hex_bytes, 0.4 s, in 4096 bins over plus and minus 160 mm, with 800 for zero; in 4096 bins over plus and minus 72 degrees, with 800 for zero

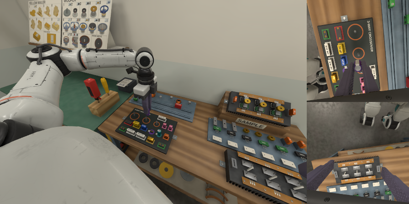R 364 238 25, 0 100 0, -75 0 66, 128. L -30 371 380, 0 100 1, 42 -1 91, 20. Base. Head 41 40. Camera 472, 0 64 77, 100 0 0

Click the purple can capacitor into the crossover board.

8008008008008008000005EE5B3941800800800FFF800800800800800
